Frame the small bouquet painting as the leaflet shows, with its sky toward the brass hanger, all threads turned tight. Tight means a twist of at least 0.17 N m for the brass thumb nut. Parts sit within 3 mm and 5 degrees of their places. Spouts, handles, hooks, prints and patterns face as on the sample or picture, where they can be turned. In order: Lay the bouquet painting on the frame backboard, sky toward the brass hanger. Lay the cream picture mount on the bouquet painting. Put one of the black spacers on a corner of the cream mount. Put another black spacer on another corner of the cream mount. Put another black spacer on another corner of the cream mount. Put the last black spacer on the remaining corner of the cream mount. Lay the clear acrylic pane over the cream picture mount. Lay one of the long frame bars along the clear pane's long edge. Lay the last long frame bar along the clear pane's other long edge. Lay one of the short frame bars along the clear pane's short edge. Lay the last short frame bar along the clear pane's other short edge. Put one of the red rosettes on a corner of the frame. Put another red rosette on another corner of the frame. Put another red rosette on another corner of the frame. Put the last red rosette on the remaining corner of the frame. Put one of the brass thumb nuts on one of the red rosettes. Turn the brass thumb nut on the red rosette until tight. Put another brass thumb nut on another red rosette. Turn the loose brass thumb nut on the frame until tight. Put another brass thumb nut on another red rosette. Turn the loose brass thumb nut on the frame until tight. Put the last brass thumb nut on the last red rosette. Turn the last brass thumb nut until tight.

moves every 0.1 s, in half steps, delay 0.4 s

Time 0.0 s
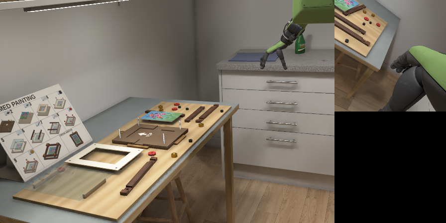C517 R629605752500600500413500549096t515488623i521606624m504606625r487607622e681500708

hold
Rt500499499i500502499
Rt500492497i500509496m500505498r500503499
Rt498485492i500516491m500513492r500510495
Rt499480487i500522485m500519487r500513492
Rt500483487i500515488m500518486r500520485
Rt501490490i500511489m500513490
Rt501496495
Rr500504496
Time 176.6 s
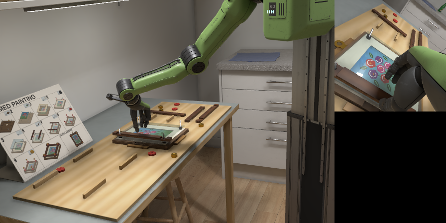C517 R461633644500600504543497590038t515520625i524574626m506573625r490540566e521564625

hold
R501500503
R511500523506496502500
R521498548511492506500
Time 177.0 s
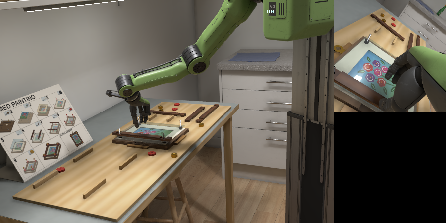C517 R461630644500600505542495591038t515520625i524574626m506573625r490540566e521564626

R531494571518484509500
R539490585522478510500
R546488585522474510500
R545488580520472509500
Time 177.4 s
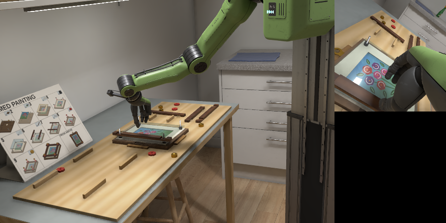C517 R463630649498600509540492591038t515520625i524574626m506573625r490540566e525565631

R543488575519470507500
R540490572516468504500
R539494568514466503500
R538496565510466502500
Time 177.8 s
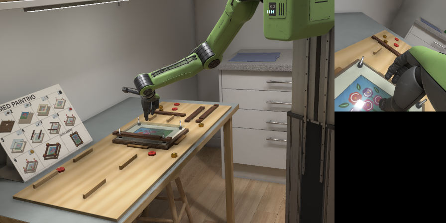C517 R472628668488597523523480595038t515520625i524574626m506573625r490540566e540563649

R537500561507466498500
R536502558505464493500
R534504553501464492500
R535504551500466489500
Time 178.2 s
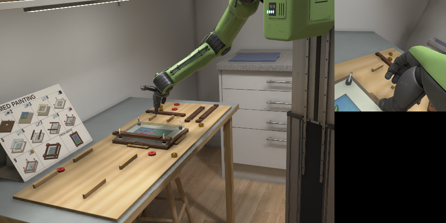C517 R480626683479594528500471596038t515520625i524574626m506573625r490540566e551552665

R534508547497468486500
R534512542494470483500
R535516538492470480500
R534518534490472479500
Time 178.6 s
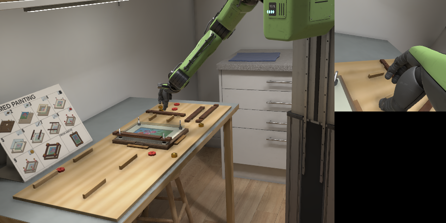C517 R487627695477594524473471592038t515520625i524574626m506573625r490540566e555537676

R535520532490474479500
R537518533491474478500
R539514533489474477500
R539510533489474479500
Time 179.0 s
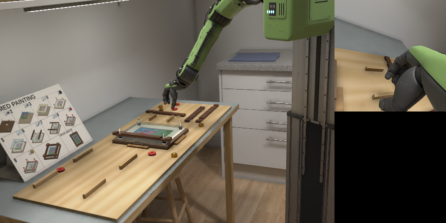C517 R495630703486598514449481584038t515520625i524574626m506573625r490540566e554526680

R533506527491480484500
R523502519493486489500
R512500509496492494500
hold
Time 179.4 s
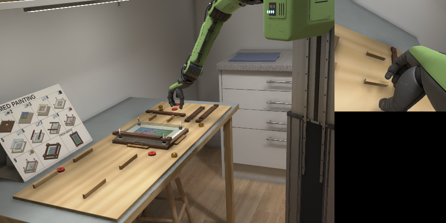C517 R503634710501600505432497573038t515520625i524574626m506573625r490540566e554522681

hold
hold
B497500501
B488500504
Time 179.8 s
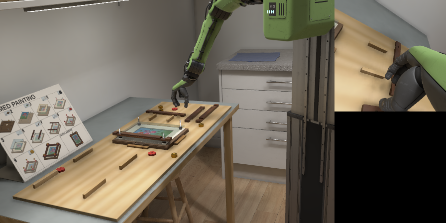C517 R507634713506600502427503568038t515520625i524574626m506573625r490540566e554521682

R502498501 B476500509
R506498502500500500500 B464500514
B453499517
B445499521
B439499522
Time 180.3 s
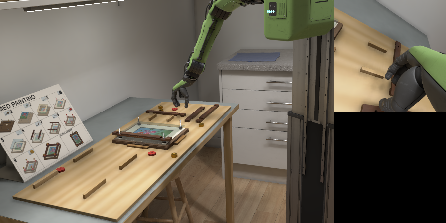C517 R508634713506600502426503568038t515520625i524574626m506573625r490540566e557521683

B436499523
B436499524
B439499523
B444499521
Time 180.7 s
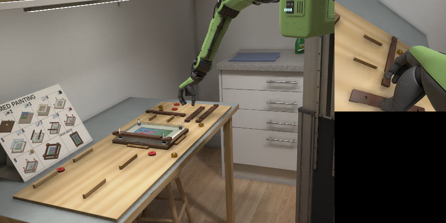C517 R519634719506600502423503563038t515520625i524574626m506573625r490540566e570521692

B451499518
B461499514
B473500510
B486500505
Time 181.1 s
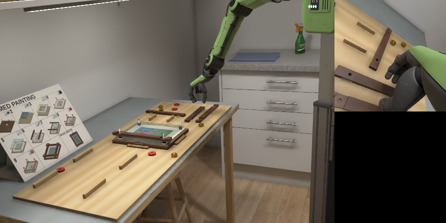C517 R532634727505600503419503558038t515520625i524574626m506573625r490540566e584521704

hold
hold
hold
hold
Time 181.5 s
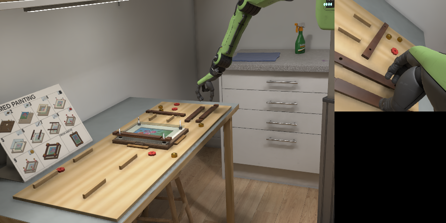C517 R539634732505600503416503555038t515520625i524574626m506573625r490540566e591521709

hold
hold
R500500500
hold
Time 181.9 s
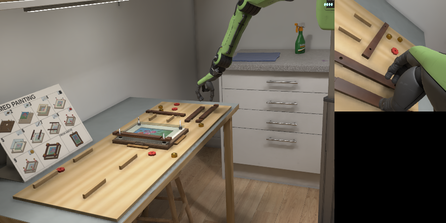C517 R538634731506600503416503555038t515520625i524574626m506573625r490540566e591521709

hold
hold
R503508506
R506516510502498501500
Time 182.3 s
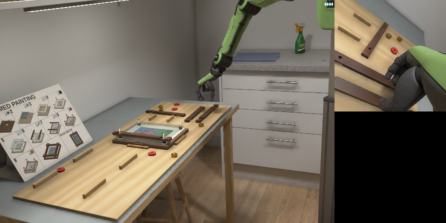C517 R539634732505600503416503555038t515520625i524574626m506573625r490540566e591521709

R507526508499494502500
R502532504496492502500
R503532499496492502500
R503526495497492501500
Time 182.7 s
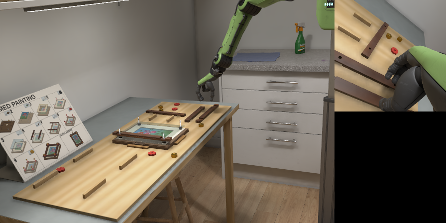C517 R539635733505600503416502554038t515520625i524574626m506573625r490540566e593524709

R502514497
R501504498
hold
hold
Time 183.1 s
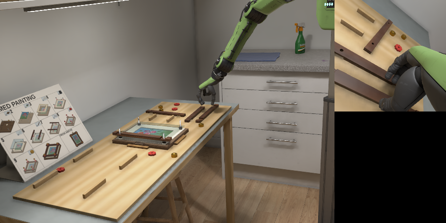C517 R540641733504600501413503550038t515520625i524574626m506573625r490540566e599533708

R497512498499496502500
R495524497498494503500
R499532497498494503500
R501534498500494504500
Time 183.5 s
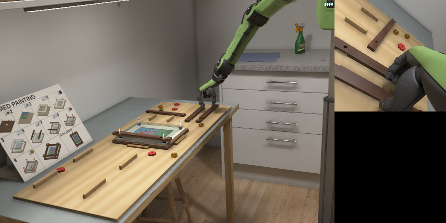C517 R540643733504600501413503548038t515520625i524574626m506573625r490540566e599534708

R501528498
R501520498
R500510500
hold
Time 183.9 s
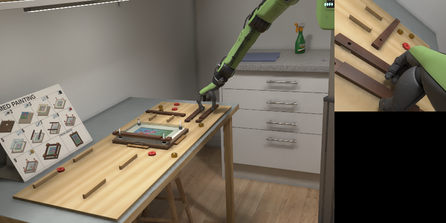C517 R540649732501600500410501544038t515520625i524574626m506573625r490540566e602543704

R500502500500500500500
hold
Rt500505500i500496500m500496500
Ri500495500m500495500
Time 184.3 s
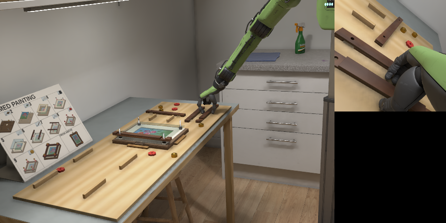C517 R540651732500600500410500544038t515520625i524573625m506573625r490540566e602546702

Rt500506500
Rt500506500i500494500m500495500
Rt500506500i500495500m500495500
Rt500506500i500494500m500495500
Rt500507499i500494500m500495500
Rt500508499i500494500m500495500
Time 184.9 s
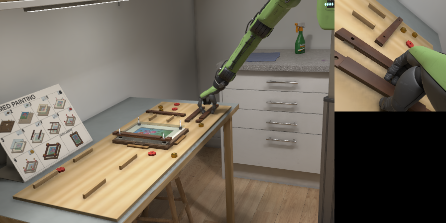C517 R540651732500600500410500544031t515523625i524568625m506569625r490540566e602546702

Rt500503499i500499500m500495500
Rt501506499i499497499m500499499
Rt501512497i499495498m500497498r500500498
Rt502518495i499493497m499495497r500500497
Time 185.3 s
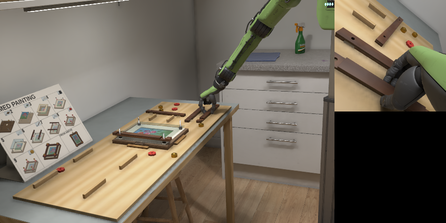C517 R540651732501600500410501544022t515526625i524562626m506563625r490540566e602546702

Rt502518495
Ri498492498m499494498r500500497
R499500502i498492498r500500497
R498486503500502500500
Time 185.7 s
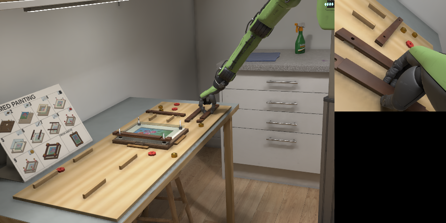C517 R540651732500600500410500544020t515527625i524561625m506562625r490540564e602546702

R496468507501504498500m500493497r500500497
R492450509502506497500
R492442509502510497500
R496444502500512496500t501516496r500501498
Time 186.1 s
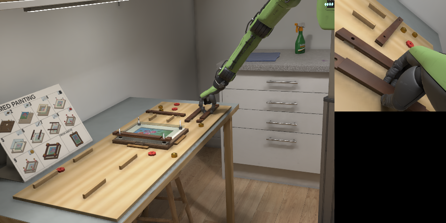C517 R540650732501600500410501544019t515528624i524562626m506562625r490541561e602545703

R501452494501510494500
R504466489501508494500
R507480488500506496500r500501499
R507490492
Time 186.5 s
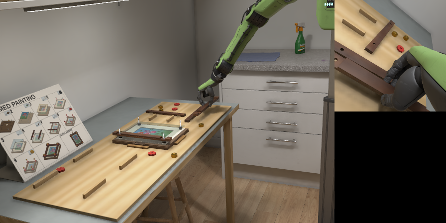C517 R539639734503600501414502550019t515528624i524562626m506562625r490541558e597530709

hold
hold
hold
B503500497
